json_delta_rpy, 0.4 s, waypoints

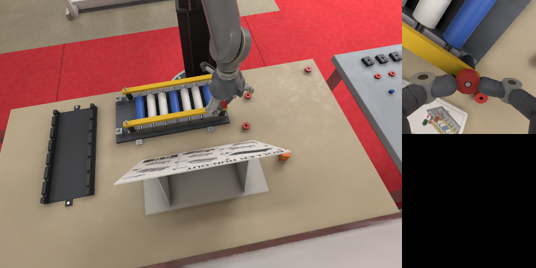R 564 28 942, -2 2 -100, -62 79 3, 23, tips 0 -25 157, 30 114 166, 0 21 159, -30 115 165. Base. Camera 988 -84 1594, -44 2 -90, 11 99 -3

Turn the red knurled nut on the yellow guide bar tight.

{"arm": {"position": {"x": 1.5, "y": -0.7, "z": 0.2}, "rotation": {"roll": 0.1, "pitch": -0.2, "yaw": -49.8}, "grip": 0.05, "thumb": {"thumb_x": 0.0, "thumb_y": 5.1, "thumb_z": -2.0}, "index": {"index_x": 0.0, "index_y": -5.7, "index_z": 3.5}, "middle": {"middle_x": 0.0, "middle_y": -8.5, "middle_z": -2.8}, "ring": {"ring_x": 0.0, "ring_y": -13.0, "ring_z": 8.4}}}
